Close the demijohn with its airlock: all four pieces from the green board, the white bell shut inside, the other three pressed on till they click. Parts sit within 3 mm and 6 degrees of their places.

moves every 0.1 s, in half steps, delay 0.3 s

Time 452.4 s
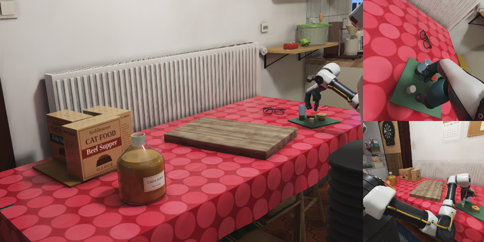C515 R658628748500600500466500594033t515522625i524570626m507572626r490540566l478539560e706618666

hold
R498518498
R498534498
R501550496
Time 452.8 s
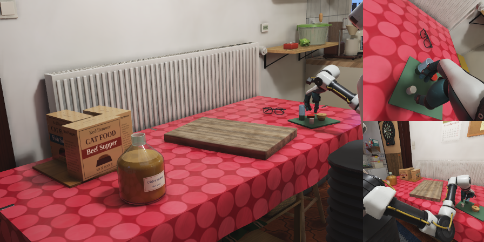C515 R658629749500600500467500594036t515521625i524573626m507573626r490540566l478539560e705618665

R501548496
R501540496
R500528498
R500514498
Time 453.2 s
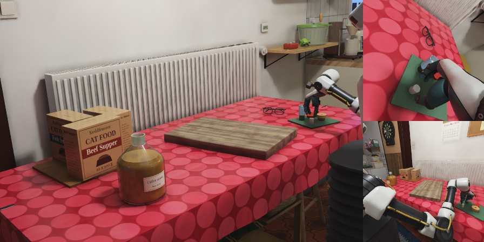C515 R658636749500600500466500594037t515521625i524573626m507573626r490540566l478539560e706620664

hold
hold
hold
Rt500507500i500494500m500494500
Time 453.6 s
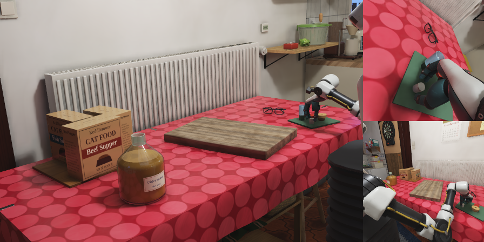C515 R658641749500600500467500594037t515521625i524573626m507573626r490540566l478539560e706622662

hold
Rt500507500i500494500
Rt500505500i500494500m500494500
Rt500505500i500494500m500494500
Rt500504500i500494500m500494500
Rt500505500i500494500m500494500
